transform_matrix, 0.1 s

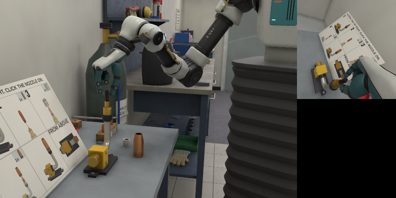R 487 -380 1040, 1 1 -100, 93 -37 1, 7, tips 15 30 125, 15 63 126, 6 43 70, -10 40 64, -21 39 57. Base. Camera 1182 364 1256, -75 -62 -23, -64 77 2
matrix: 0.372 0.928 0.011 0.487 0.928 -0.373 0.011 -0.380 0.014 0.006 -1.000 1.040; gripper: 0.007; thumb: 0.015 0.030 0.125; index: 0.015 0.063 0.126; middle: 0.006 0.043 0.070; ring: -0.010 0.040 0.064; little: -0.021 0.039 0.057
base: 0.000 0.000 0.000

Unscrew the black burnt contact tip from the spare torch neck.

matrix: 0.765 0.645 0.003 0.487 0.644 -0.765 0.002 -0.379 0.003 0.000 -1.000 1.039; thumb: 0.015 0.031 0.125; index: 0.015 0.062 0.126; middle: 0.007 0.043 0.071; ring: -0.010 0.040 0.065; little: -0.021 0.039 0.059
